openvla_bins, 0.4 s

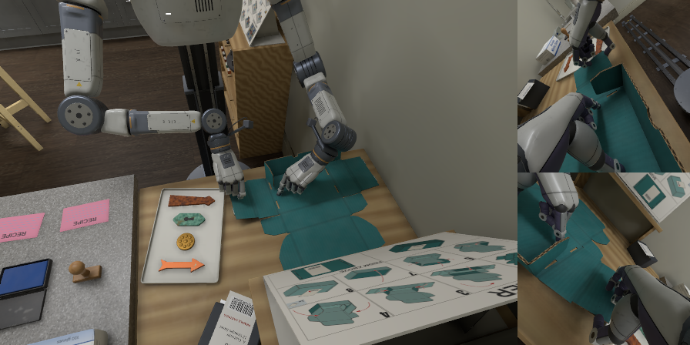R -74 56 850, -2 71 71, 44 64 -63, 28, tips 17 16 108, 16 75 108, 7 44 74, -10 40 66, -22 39 59. L 117 44 879, 0 59 81, 90 -36 26, 72, tips 15 12 123, 14 -107 123, 6 -43 74, -10 -41 66, -22 -40 59. Base. Camera 747, 2 -59 -81

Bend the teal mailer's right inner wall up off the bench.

145 107 104 110 108 134 65 127 129 127 128 128 128 128 128 128 128 128 128 128 128 128 128 128 128 128 128 128 150 128 128 128 128 128 128 128 128 128 128 128 128 128 128 128 128 128 128
